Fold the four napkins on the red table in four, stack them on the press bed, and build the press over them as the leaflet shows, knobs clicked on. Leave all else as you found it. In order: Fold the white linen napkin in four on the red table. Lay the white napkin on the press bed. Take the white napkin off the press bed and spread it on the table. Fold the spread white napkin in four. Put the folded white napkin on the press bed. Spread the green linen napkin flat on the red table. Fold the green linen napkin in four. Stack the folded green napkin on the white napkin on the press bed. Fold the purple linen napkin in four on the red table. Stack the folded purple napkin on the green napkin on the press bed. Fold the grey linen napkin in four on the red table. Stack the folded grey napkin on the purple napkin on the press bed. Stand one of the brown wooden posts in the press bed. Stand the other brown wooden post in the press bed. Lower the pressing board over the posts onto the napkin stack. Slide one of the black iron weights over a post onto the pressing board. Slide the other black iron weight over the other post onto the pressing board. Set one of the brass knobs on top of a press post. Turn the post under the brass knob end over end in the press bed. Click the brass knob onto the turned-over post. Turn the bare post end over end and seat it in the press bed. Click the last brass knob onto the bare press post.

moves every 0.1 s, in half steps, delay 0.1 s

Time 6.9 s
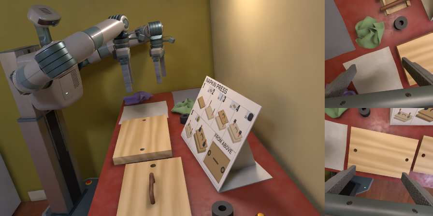C521 R456577521501600500508500400128e414525449 L489591589500600500482500402128e466533670

R498446501e503452501 L498448501e501452497
R498448501e503452501 L498448501e501452497
R496448501e502452499 L498450501e501452497
R496448501e502452499 L498448501e501452497
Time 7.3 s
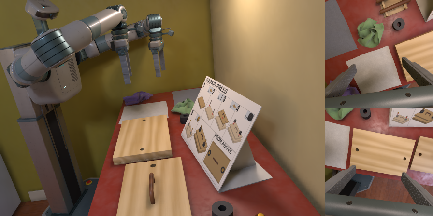C521 R456568521501600500508500400128e414516449 L489582589500600500482500402128e466525670

R498448501e502452499 L498448501e501452497
R498448501e503452501 L498448501e501452497
R498456501e502458499 L496458501e501458497
Re504470499 L496472501e503470497
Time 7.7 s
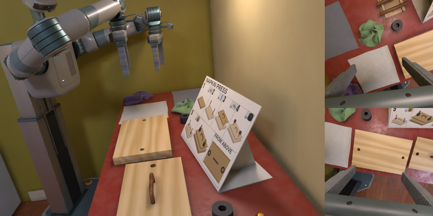C521 R456560521501600500508500400128e414508449 L489574589500600500482500402128e466517670

R498486501
L498494501
hold
hold
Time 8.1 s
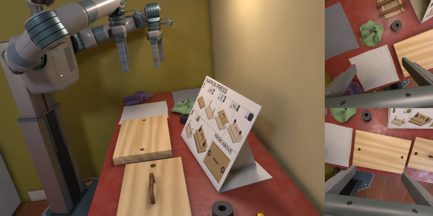C521 R456558521500600500508499400128e414506449 L489572589500600500482500402128e466515670

hold
hold
B500497504
B501489513
